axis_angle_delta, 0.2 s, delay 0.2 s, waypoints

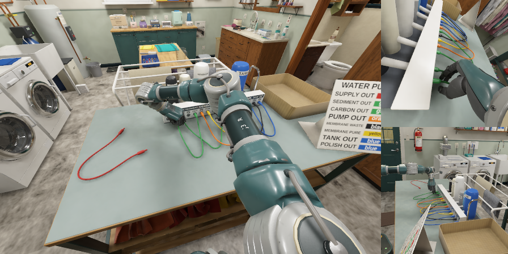R 607 -315 896, 13 -10 -99, -60 -80 0, 16, tips 15 31 125, 24 62 126, 6 63 126, -10 40 65, -22 39 59. Base. Head -36 43. Camera 121 -52 1375, 59 -43 -68, -59 -81 0

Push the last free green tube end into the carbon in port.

position: 0.0 0.0 0.0; rotation: 0.50 0.21 0.84 1.0; gripper: 0.0; thumb: 0.0 0.9 -0.1; index: 0.0 -0.7 -0.1; middle: 0.0 -0.9 0.0; ring: 0.0 0.0 -0.1; little: 0.0 0.0 0.0
base: 0.0 0.0 0.0
head: 0.1 0.0
